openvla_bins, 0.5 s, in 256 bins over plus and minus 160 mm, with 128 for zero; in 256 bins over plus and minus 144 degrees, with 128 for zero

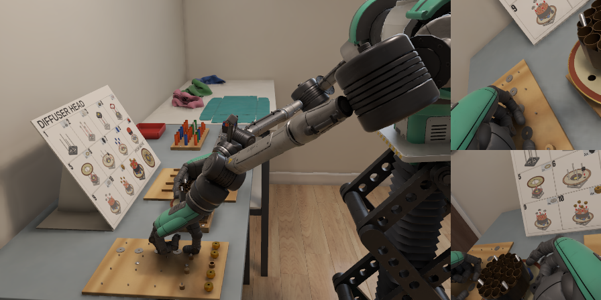R -76 107 935, -7 77 -64, -100 -2 9, 48, tips 15 4 125, 15 89 125, 6 44 74, -10 40 66, -21 39 59. L -100 217 799, 2 94 34, 99 1 -10, 11, tips 18 -28 106, 18 -65 107, 6 -43 71, -10 -40 63, -21 -39 57. Base. Camera 1296, -2 -94 -34

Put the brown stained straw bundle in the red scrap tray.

128 128 128 128 128 128 123 127 129 128 128 128 128 128 128 128 128 128 128 128 128 128 127 91 115 128 128 128 31 127 130 129 127 125 129 128 128 131 128 128 128 127 128 128 128 128 128
